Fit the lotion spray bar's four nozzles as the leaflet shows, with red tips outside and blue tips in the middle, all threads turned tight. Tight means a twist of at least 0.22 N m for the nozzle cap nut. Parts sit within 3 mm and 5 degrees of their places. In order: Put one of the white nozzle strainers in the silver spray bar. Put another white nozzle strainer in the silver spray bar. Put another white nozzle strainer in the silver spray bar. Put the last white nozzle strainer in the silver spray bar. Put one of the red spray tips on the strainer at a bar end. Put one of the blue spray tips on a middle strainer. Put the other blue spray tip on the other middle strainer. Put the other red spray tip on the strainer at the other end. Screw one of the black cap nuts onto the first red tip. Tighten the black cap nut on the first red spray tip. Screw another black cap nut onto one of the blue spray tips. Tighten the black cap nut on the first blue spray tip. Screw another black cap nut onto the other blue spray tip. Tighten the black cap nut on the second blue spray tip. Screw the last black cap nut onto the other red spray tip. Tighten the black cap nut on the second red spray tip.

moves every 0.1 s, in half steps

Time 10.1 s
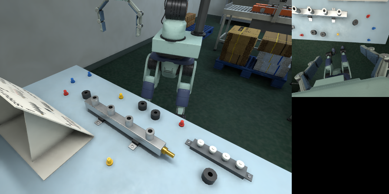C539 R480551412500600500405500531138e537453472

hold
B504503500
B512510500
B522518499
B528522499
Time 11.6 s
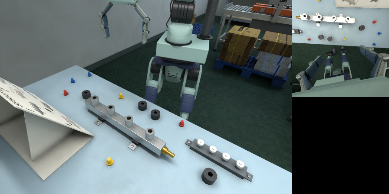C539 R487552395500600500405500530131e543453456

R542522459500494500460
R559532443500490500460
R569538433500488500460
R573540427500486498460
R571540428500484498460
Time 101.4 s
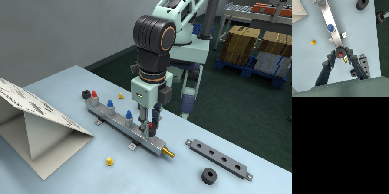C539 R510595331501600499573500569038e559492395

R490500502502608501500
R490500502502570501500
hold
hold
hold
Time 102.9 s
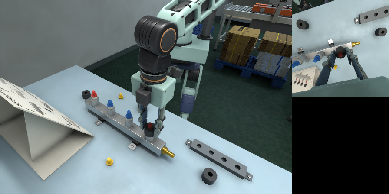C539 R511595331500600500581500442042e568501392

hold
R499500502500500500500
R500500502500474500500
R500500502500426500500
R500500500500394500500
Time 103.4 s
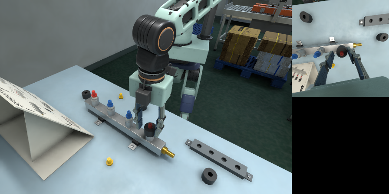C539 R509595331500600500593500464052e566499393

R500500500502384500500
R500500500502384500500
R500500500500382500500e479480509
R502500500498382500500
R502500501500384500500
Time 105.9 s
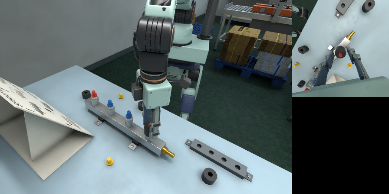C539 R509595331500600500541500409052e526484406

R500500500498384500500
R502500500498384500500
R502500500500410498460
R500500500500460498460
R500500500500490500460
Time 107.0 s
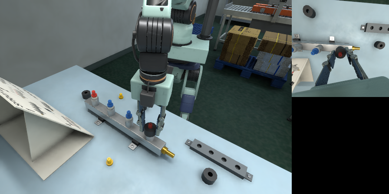C539 R509595331500600500595500470038e518485408

R498500500500594500500
R498500500502612500500
R498500500502610500500
R498500500502612501500
R498500500502610501500
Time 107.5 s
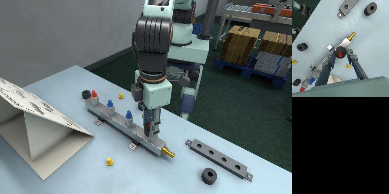C539 R510595331501600499528499404038e525484406

R496500501502610501500
R496500501502612501500
R496500501504614501500
R496500501504610501500
R496500501504612499500
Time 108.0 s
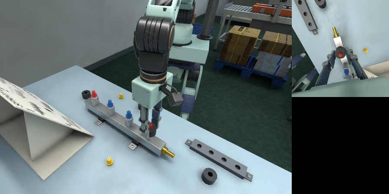C539 R510595331500600499430499428038e534483404

R494500501504610499500e534508486
R494500501504612499500
R494500501504612499500
R494500501502614500500
R494500501502614500500
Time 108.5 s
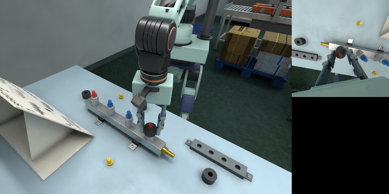C539 R510595331500600500403500525038e543485401

R492500502502612500500
R493500504500610500500
R493500504500612500500
R492500502500610502500
R492500502500612502500e534514488
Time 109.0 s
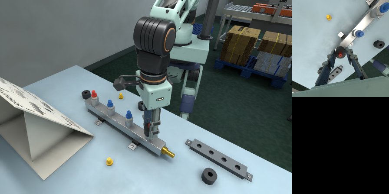C539 R510595331501600500475500597038e550488398

R490500502500610502500e534516488
R490500502500612502500e532518488
R490500502500612502500
R490500502502612501500
R490500502502610501500
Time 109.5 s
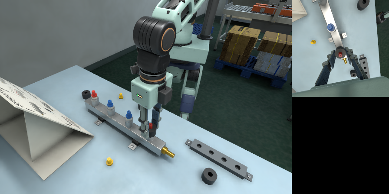C539 R511596331501600499564500577038e558492396

R490498502502612501500
R490498502502610501500
R488498503502602501500
R488498503502592501500
R488498503502578500500e516524488
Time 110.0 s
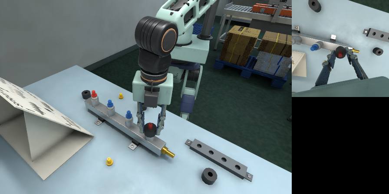C539 R511596331500600499598500480038e564497393

R488498503502566500500
R488498503500552502500
R488498503500538502500
R488498503500522502500
hold
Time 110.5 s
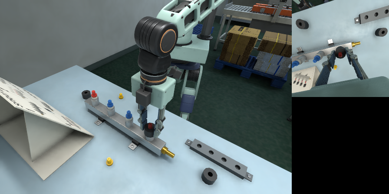C539 R511596331501600500581499442038e567500392

hold
R488498503500504502515
hold
R488498503
R496500501500500500500
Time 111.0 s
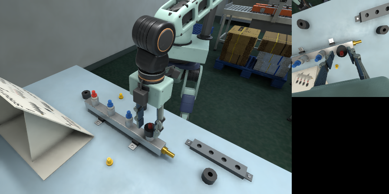C539 R509595331500600500580500440053e566500392

R502500500
R502488500
R500470500
R500452500500496500500
R502442500500490500504
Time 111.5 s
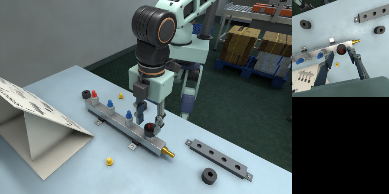C539 R509589331500600500581500441054e566497393

R512444491500474500500
R525454486500454500500
R540478476500428500500
R549498470502408500500
R552512467502396500500e501504498
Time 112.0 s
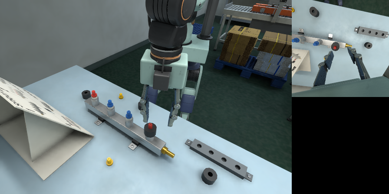C539 R516580327500600500598500481058e566492396

R550520470500394500500e503506497
R550524470500392500500e499506496
R549524470500390498500e495506495
R549528470500388498500
R547528471498390499500
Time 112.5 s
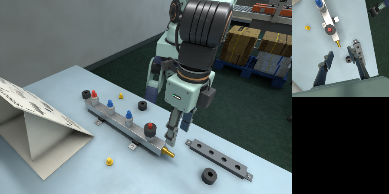C539 R531586318500600501559499581058e565495395

R549528470498390500500
R547528473500392500500
R549530472500390498500
R547530473500390498500
R545530473498392500500
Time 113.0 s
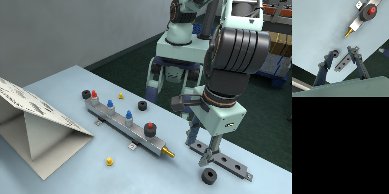C539 R544594310500600501460499592058e563499391

R547532471498394499500e500532484
R543532474500404498500
R538534477500418500500
R525528484498442500500
R513520493498466499500
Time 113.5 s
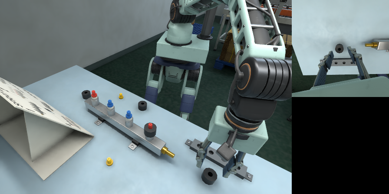C539 R554603304499600500406499534058e563508387

R504508499500484498500
R500502500
hold
hold
hold
R500512500
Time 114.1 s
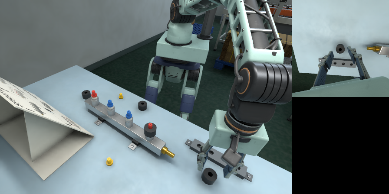C539 R554604304500600500404500527058e562509387

R502524500
R502540500
R500548500
R500538500
R500524500
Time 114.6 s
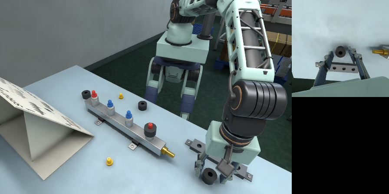C539 R555614304500600500404500527058e562514385

R500510500
hold
hold
hold
R500500500500500500460
R500500500500500500460
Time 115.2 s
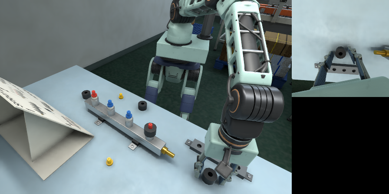C539 R555615304500600500404500527058e562514385

R500500500500500500460
R500500500500500500460
R500500500500500500460
hold
hold
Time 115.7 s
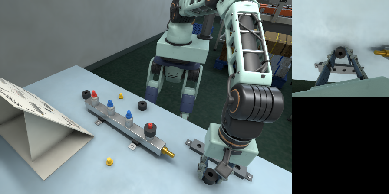C539 R555615304500600500404500527038e562514385

hold
R500492500
R500478500
R493454504500498500500
R480432513500492500500
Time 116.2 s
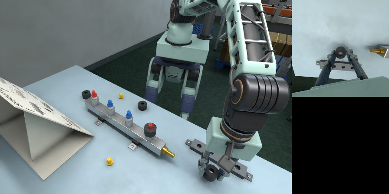C539 R554608304500600500403500526038e562511386

R465422527500476500500
R450426540500454500500
R438438549502428500500
R431450555502406501500
R427458558500396502500
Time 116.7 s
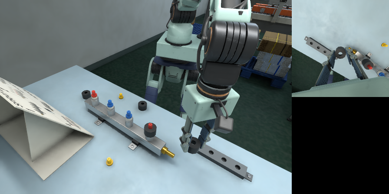C539 R538591316500600499406500465038e554491396

R425464558500392500500e450444542
R423466559502392500500
R422468561502390500500
R421468559500390500500
R423468559500392500500
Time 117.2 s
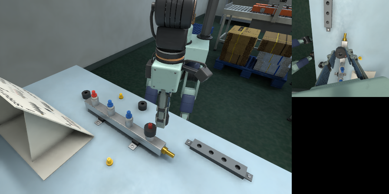C539 R516582333500600499481499402038e538477409

R425474558500394500500
R422478561500392500500
R429490556500394500500
R443508544500400500500e464494529
R462520529500418502500
